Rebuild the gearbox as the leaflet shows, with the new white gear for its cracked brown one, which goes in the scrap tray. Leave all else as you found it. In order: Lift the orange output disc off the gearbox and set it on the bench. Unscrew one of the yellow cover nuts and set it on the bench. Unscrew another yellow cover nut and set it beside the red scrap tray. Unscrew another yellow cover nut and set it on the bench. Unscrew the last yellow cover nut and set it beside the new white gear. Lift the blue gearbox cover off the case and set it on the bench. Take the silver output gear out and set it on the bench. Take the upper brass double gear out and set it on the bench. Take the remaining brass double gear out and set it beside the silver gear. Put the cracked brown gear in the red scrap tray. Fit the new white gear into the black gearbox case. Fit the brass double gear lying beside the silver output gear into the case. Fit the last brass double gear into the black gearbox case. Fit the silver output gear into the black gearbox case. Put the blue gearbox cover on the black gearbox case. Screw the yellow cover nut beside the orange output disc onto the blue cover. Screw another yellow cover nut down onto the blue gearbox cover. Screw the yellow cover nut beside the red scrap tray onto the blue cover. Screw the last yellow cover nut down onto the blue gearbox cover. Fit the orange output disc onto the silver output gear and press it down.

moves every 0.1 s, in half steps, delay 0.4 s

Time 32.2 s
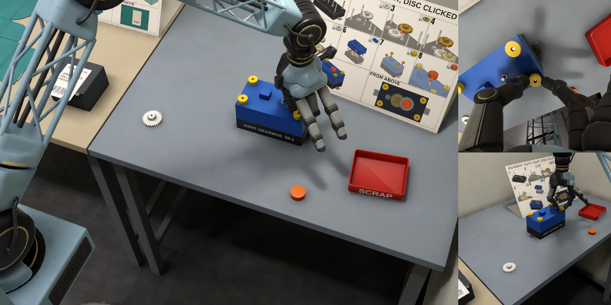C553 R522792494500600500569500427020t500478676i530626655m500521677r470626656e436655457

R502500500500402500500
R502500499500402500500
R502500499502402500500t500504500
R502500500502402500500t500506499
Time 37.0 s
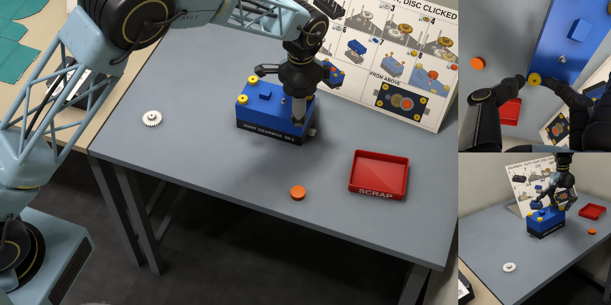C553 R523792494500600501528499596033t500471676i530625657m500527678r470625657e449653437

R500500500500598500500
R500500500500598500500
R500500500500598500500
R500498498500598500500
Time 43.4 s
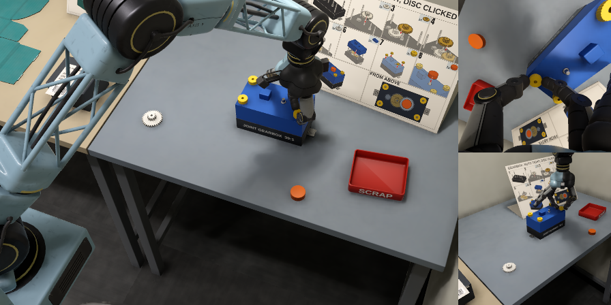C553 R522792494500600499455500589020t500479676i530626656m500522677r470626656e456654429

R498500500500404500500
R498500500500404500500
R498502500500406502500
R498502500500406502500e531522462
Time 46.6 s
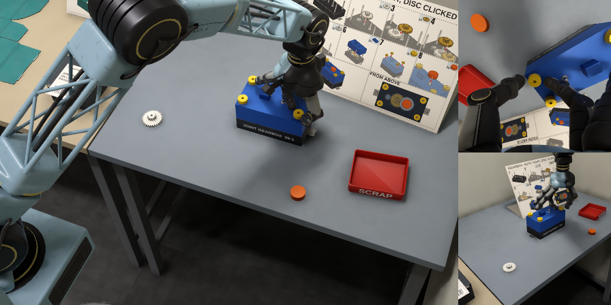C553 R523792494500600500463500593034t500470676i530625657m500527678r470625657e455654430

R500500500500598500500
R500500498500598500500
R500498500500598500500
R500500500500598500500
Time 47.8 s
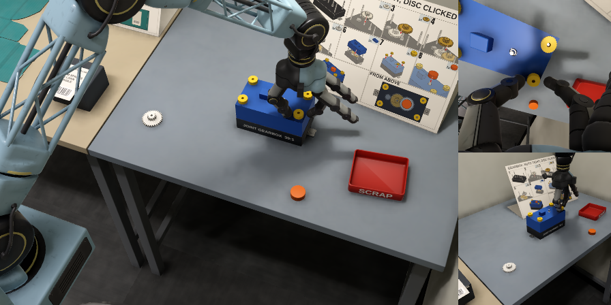C553 R523792494500600501596500473034t500470676i530625657m500527678r470625657e439654451

R500500500500596500500
R500500500500596500500
R500500500500594500500
R498500500498594500500
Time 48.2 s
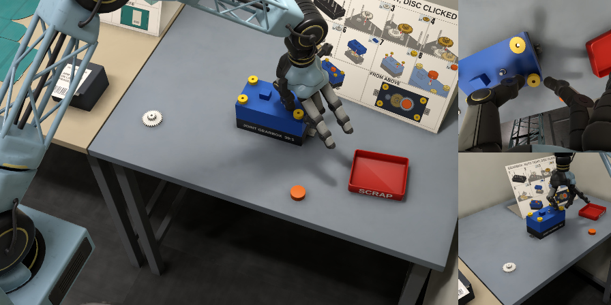C553 R523792494500600500561500421034t500470676i530625657m500527678r470625657e435656457

R498500500498594500500
R498502501500594500500
R500502502500594500500
R500502500500594500500
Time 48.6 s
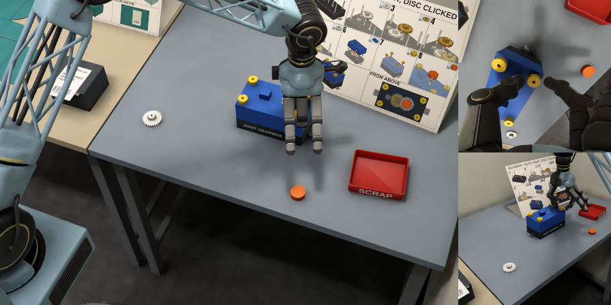C553 R523792494500600500485500401033t500470676i530625657m500527678r470625657e429660467

R500502500500594500500
R500500500500576500500
R500500500498538500500
R500500500
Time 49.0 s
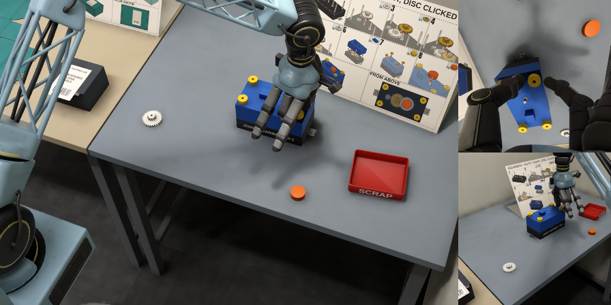C553 R522792494500600500424500435033t500470676i530625657m500527678r470625657e424665474

R500500500500500500500
hold
Rt500503500m500497500
Rt500505500m500495500
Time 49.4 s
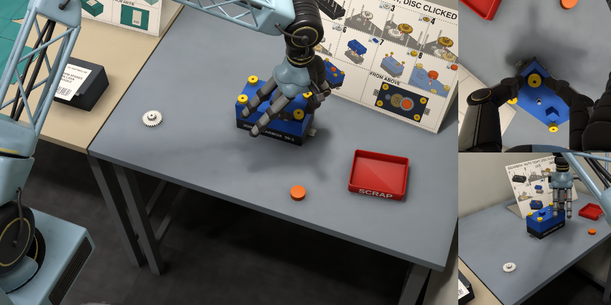C553 R522792494500600500406500465033t500470676i530625657m500527678r470625657e422668478

hold
Rt500505500m500495500
Rt500505500m500495500
Rt500505500m500495500
Rt500501500m500498500
Rt500504498i500497503m500493497r500498502
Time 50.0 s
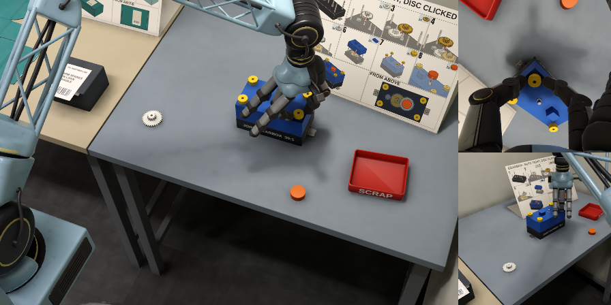C553 R522792494500600500406500465024t500475676i530625657m500522678r470625657e422667478

Rt500507497i500493506m500487495r500494506
Rt500509496m500485494r500492506
Ri500493506r500492507
Rt500509497i500492506m500485495r500492506
Ri500492506r500492506
Ri500492506r500491506
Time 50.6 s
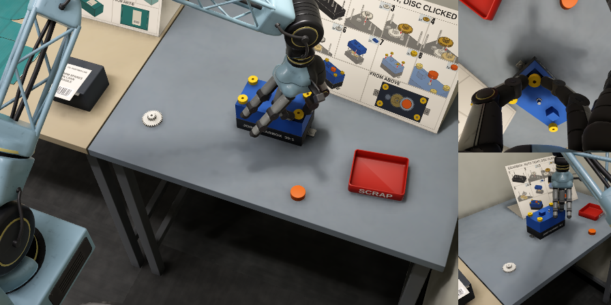C553 R522792494500600500406500465020t500477676i530621660m500520678r470622660e422667478

Ri500492505
Ri500505496r500503498
Ri500503498r500503498
Ri500506496r500503498
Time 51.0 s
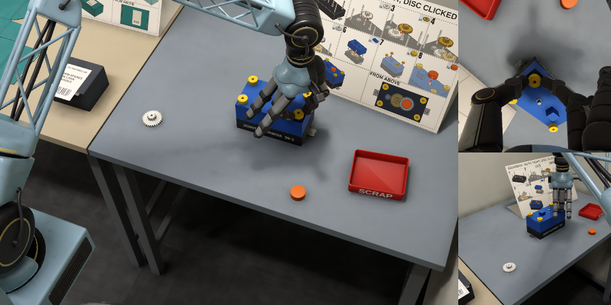C553 R522792494500600500406500465019t500478675i530612667m500520678r470609670e422667478

Ri500506496r500503498
Ri500502498r500503498
Rr500503498
Ri500502498
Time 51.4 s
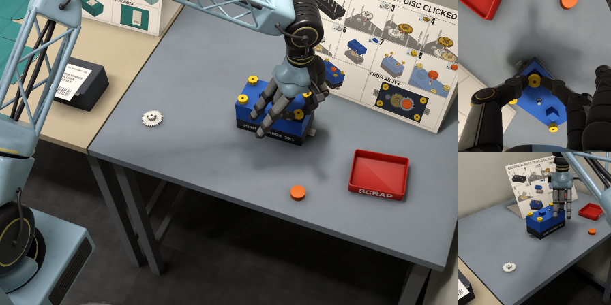C553 R522792494500600500406500465019t500478675i530614666m500520678r470604673e422667478

hold
hold
hold
Ri500508494r500508495
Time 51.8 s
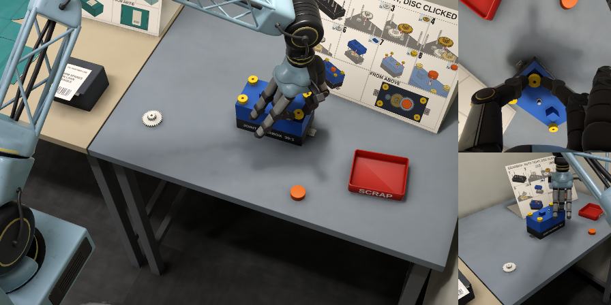C553 R522792494500600500406500465019t500478675i530611668m500520678r470603674e422667478

hold
Rr500508495
Ri500508493r500509494
Ri500508493r500508493
Ri500507493r500509493
Rr500508494
Rr500511491
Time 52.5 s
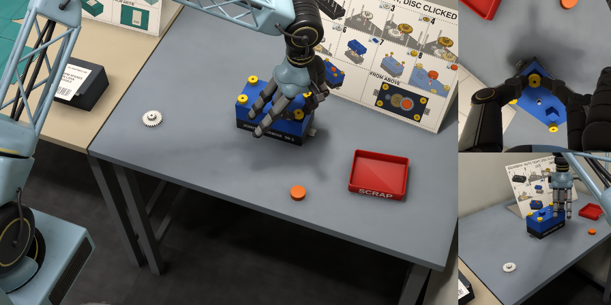C553 R522792494500600500406500465019t500478675i530618663m500520678r470610669e422667478

Ri500505495
hold
hold
hold
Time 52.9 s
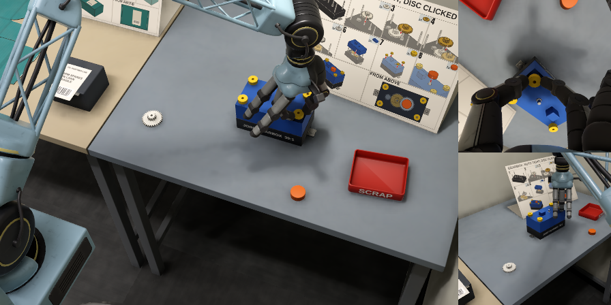C553 R522792494500600500406500465019t500478675i530622659m500520678r470621661e422667478

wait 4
R500500500500460500500
R500500498500420500500
R500498498500406500500
R500500498500406500500
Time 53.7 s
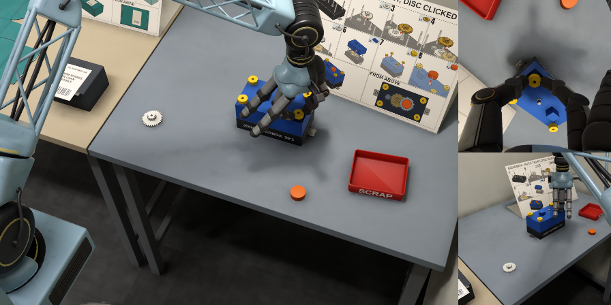C553 R522792494500600500406500465019t500478675i530623658m500520678r470626656e422667478

R500500498500406500500
R500500498500406500500
R500500498500406500500
R502500499500406500500
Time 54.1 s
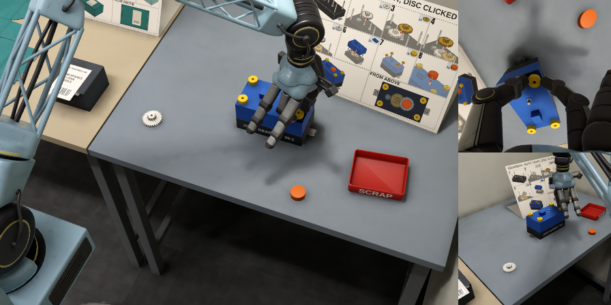C553 R522792494500600500439500421019t500477675i530623658m500519678r470626656e426663472

R502500499500406500500
R500500498500404500500
R500500498500402500500
R502500499500402500500
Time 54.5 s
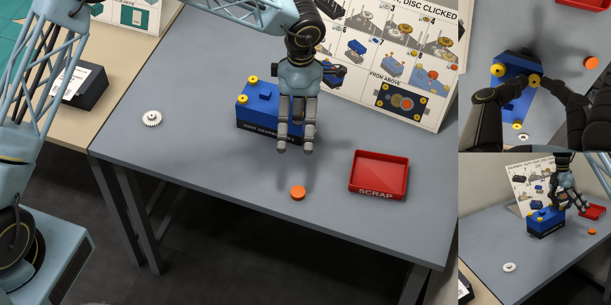C553 R523792494500600500505500400019t500477676i530623658m500519678r470626656e431659464

R502500500501402502500
R502500500501402502500
R502500499500402500500
R500500498500402498500
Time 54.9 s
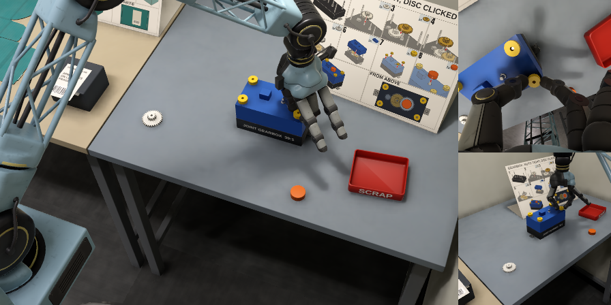C553 R523792494500600500570499428019t500477676i530623658m500519678r470626656e436655457

R500500500500402500500
R502500499500402502500
R500500498500402500500
R500500498500402500500
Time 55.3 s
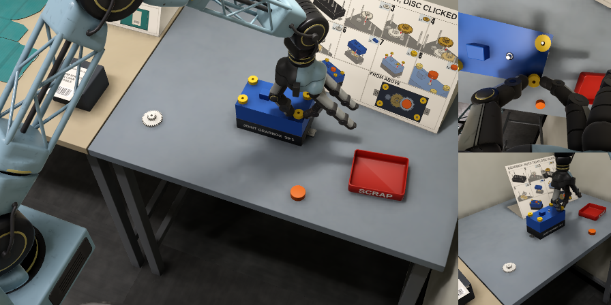C553 R523792494500600500600500494019t500477676i530623658m500519678r470626656e441654449

R500500498500402500500
R500500498500402502500
R500500498500402502500
R500502498500402500500
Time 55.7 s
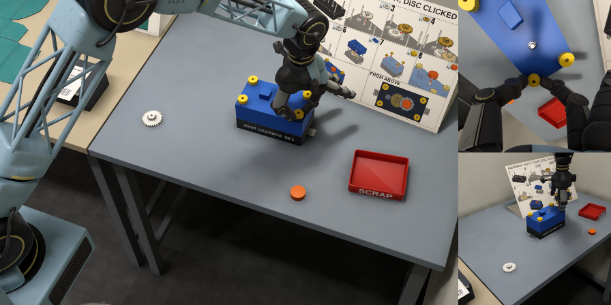C553 R523792494501600500578500563019t500477676i530623658m500519678r470626656e446653441

R500500498500402500500
R500500498500402502500
R500502498500402502500
R500500498500402500500
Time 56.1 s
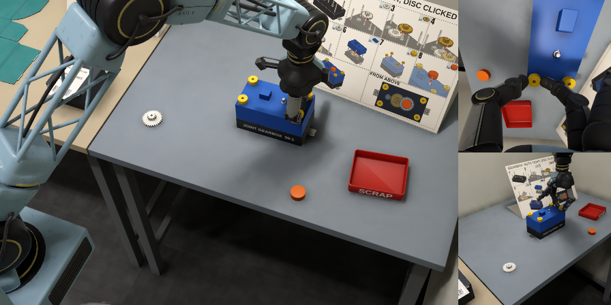C553 R522792494500600500515500599019t500477676i530623658m500519678r470626656e452653434

R500500498500402500500
R500502498500402500500
R500502498500402502500
R500502498500404502500
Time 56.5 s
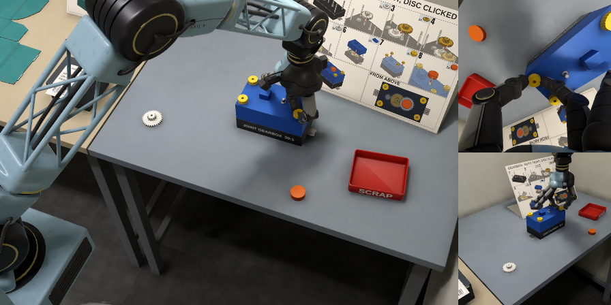C553 R522792494500600500445500583019t500477676i530623658m500520678r470626656e457654427

R500502498500406500500e530518460
R500502498500406500500
R501502496500406500500
R500502498500406500500
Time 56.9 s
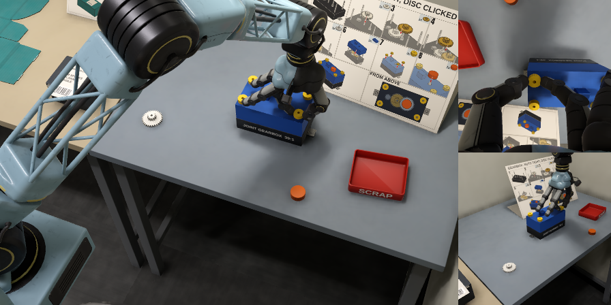C553 R522792494500600500403500525019t500477676i530623658m500520678r470626656e463657419

R500502498500406502500
R500502498500428502500
R500502498500466500500
R500500498500492500500
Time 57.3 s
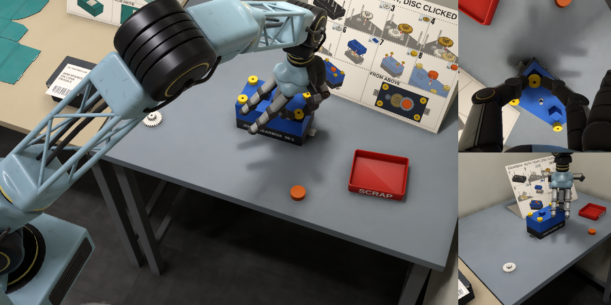C553 R522792494500600500407500464019t500478675i530623658m500520678r470626656e467660413

hold
hold
R499496498
R500490498
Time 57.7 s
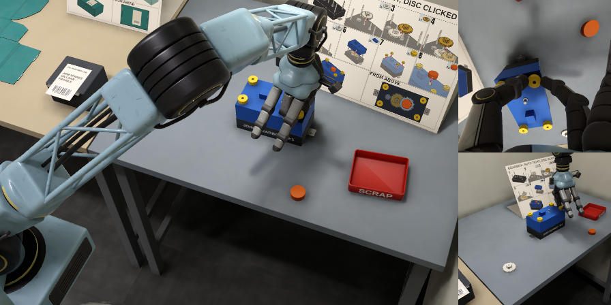C553 R522791494500600500437500422019t500477675i530623658m500520678r470626656e471664408

R500474498
R499460498500508500500
R502460492500542500500
R507470481500580500500
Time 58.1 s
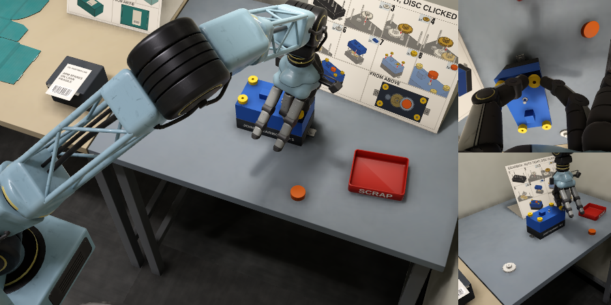C553 R522791494500600500437500422019t500477676i530623658m500520678r470626656e471663408

R509482471500598500500
R510488465500600500500
R513494462500600500500
R513500462500598500500
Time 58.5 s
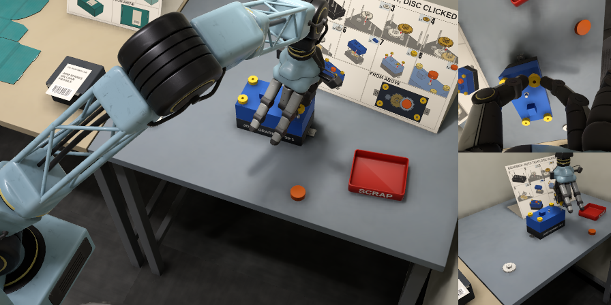C553 R523784492500600500422500437019t500477675i530623658m500520678r470626656e466657408

R513504462500598500500
R513506464498598500500
R513510464498600500500
R512512466500600500500
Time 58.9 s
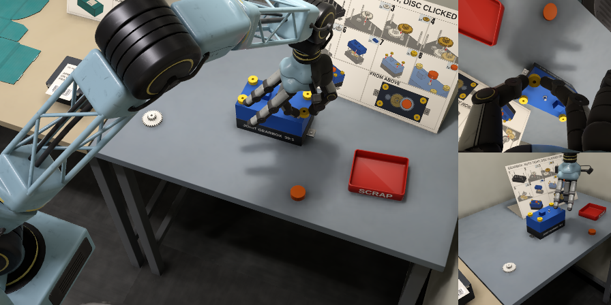C553 R526782485500600500400500507019t500477675i530623658m500520678r470626656e460652410

R512516466500598500500
R510518465500598500500
R509522469498598500500
R511522470498600500500
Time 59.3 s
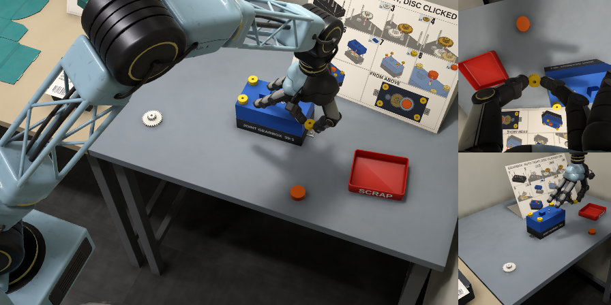C553 R528783478500600500425500566019t500477675i530623658m500520678r470626656e456649414

R510526474500600500500
R508528475500600498500e498506524
R505530477499598498500
R505534479500598500500
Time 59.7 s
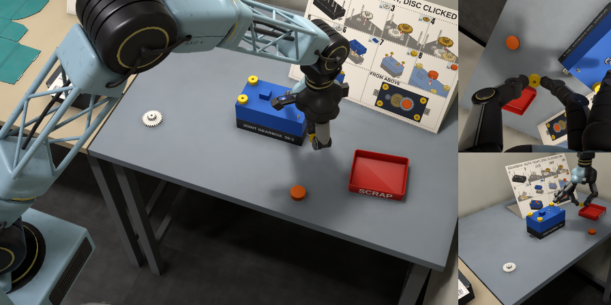C553 R530787471500600500490500599019t500477675i530623658m500520678r470626656e454649419

R506536483500598500500
R506534483500600500500
R505536487500600498500
R502538490499600498500
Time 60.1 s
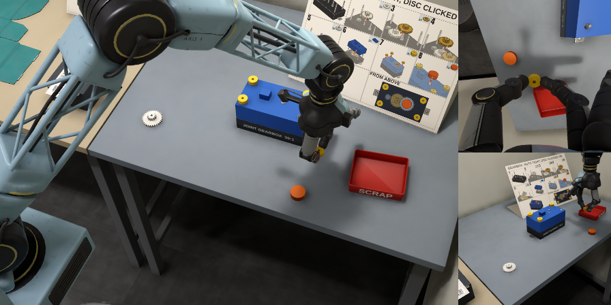C553 R533794465500600500567500574019t500477675i530623658m500520678r470626656e453651426

R502538492498598500500
R501538496500598500500
R503538497500600498500
R500538498500592498500
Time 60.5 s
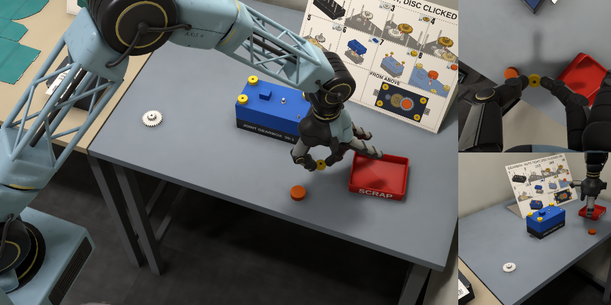C553 R534802461500600500600500508019t500477675i530623658m500520678r470626656e453655436

R500536500500558500500
R500532498
R500520498
hold
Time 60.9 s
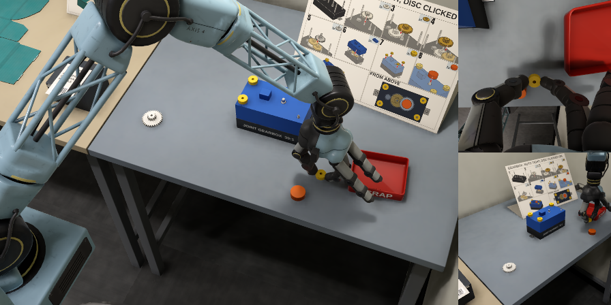C553 R534810460500600500579500438019t500477675i530623658m500520678r470626656e452661446

hold
R500500500500502500500t500505499i500502498m500493498
Rt500499500i500501500m500499500
Rm500501500
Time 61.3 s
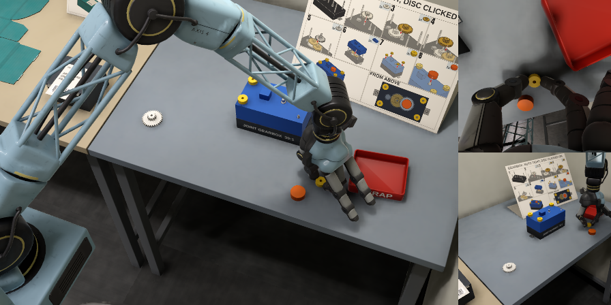C553 R534816460500600500567500426019t500477675i530623658m500519678r470626656e454664448

Ri500501499
Rt500499500i500499501m500501500
Ri500497503m500501500
Rt500495500i500499501m500506500
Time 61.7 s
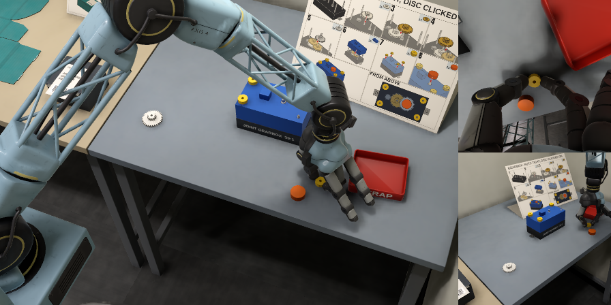C553 R534816460500600500567500425021t500476676i530623659m500520678r470626656e454664448

Rt500492500i500502499m500509500r500499501
Rt500491500m500510500
Rt500492500m500508500
Ri500501499
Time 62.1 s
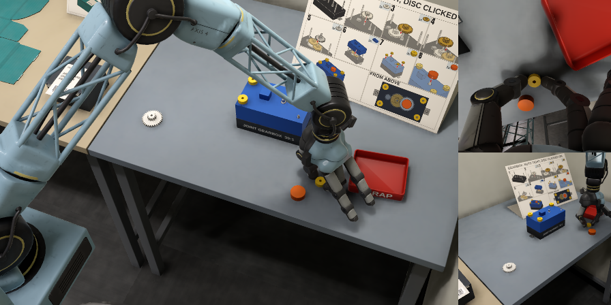C553 R534816460500600500567500425023t500475676i530622659m500521678r470626656e454664448

Rt500501500m500501500
Rt500506499i500500499m500493499r500498502
Rt500511498i500497503m500485497r500494505
Rt500513497i500493506m500481495r500490508
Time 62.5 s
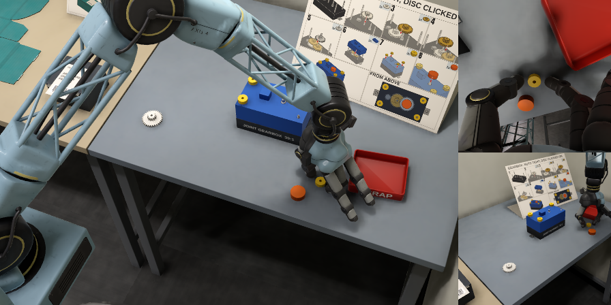C553 R534816460500600500567500425041t500467676i530623658m500531678r470626656e454664448

Rt500499501i500505496m500503501r500501499
R500492500
R500478500t500494502i500505495m500512503
R499454504500516498500i500504496m500505501
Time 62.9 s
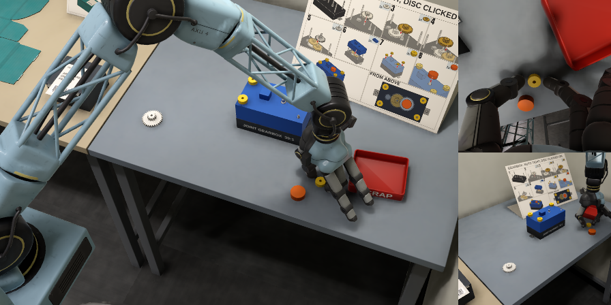C553 R534816460500600500567500425023t500474674i530619662m500520676r470620661e454664448

R497426512500548500500t500499500m500501500
R496410526500572500500
R494412542500580500500
R495422556500578502500i500505496
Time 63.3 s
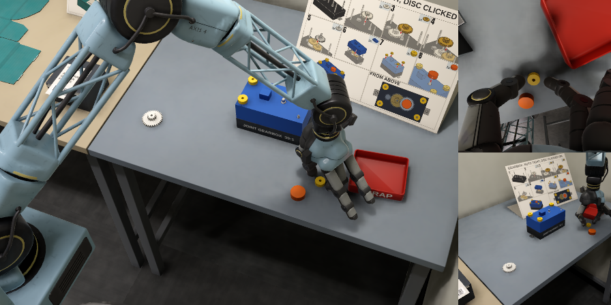C553 R534811460500600500563500423037t500470676i530621661m500529678r470624658e451662448

R492436568500576502500
R492450578498576501500
R490462586498576501500i500501499
R491472590500576500500
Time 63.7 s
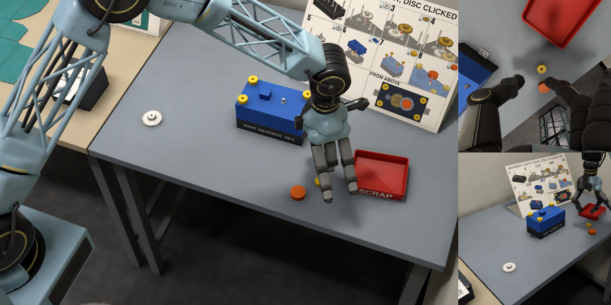C553 R534795467501600501520501402036t500470676i530621660m500529678r470624657e442657452

R491482590500576500500
R489492592500574500500e468550568
R489504592500574500500e459574587
R491518582500570500500e464584584
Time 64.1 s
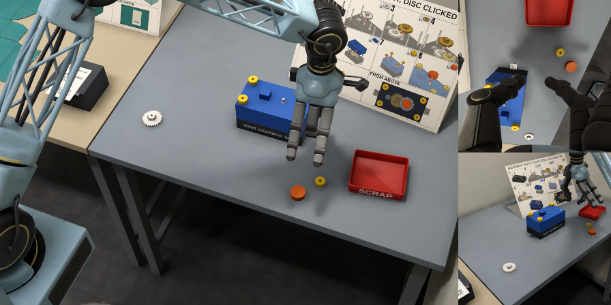C553 R532784483500600500464500407036t500470676i530625657m500529678r470624657e433659463

R492532568500562500500e479572563
R497542538502538500500e494548534
R501546513e505528515
R500532500e505514505
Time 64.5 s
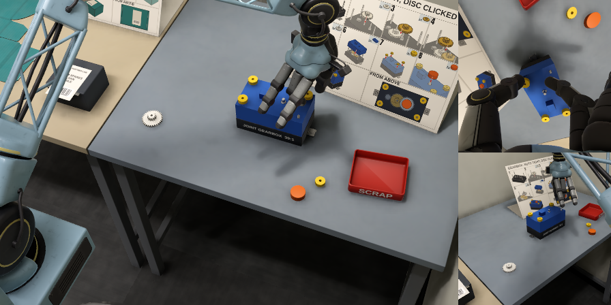C553 R529784504500600499416500446036t500470676i530625657m500529678r470624657e423674483

Re500502500
R498500500500500498500
R500498500
R500500500500500500500
